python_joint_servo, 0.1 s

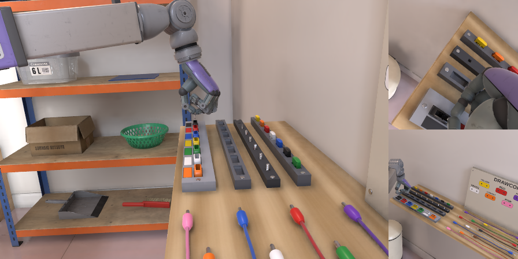R joints -42 96 195 -9 -85 33, 575 461 38, -38 -9 -92, 91 13 -39, 0, tips 17 40 103, 20 53 102, 6 34 79, -8 30 71, -17 31 64. Torso joints 501. Base. Camera 740 -242 212, -22 94 -28, 98 21 -5
arm.servo_j([-0.730, 1.669, 0.195, -0.159, -1.477, 0.575])
arm.gripper.move(0.000)
arm.move_thumb(0.017, 0.040, 0.103)
arm.move_index(0.020, 0.053, 0.102)
arm.move_middle(0.006, 0.034, 0.079)
arm.move_ring(-0.008, 0.030, 0.071)
arm.move_little(-0.017, 0.031, 0.064)
torso.move(0.501)
base.move(0.000, 0.000, 0.000)

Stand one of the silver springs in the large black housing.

arm.servo_j([-0.730, 1.662, 0.195, -0.159, -1.470, 0.578])
arm.move_thumb(0.018, 0.042, 0.102)
arm.move_index(0.019, 0.053, 0.102)
arm.move_ring(-0.008, 0.030, 0.070)
arm.move_little(-0.017, 0.032, 0.065)
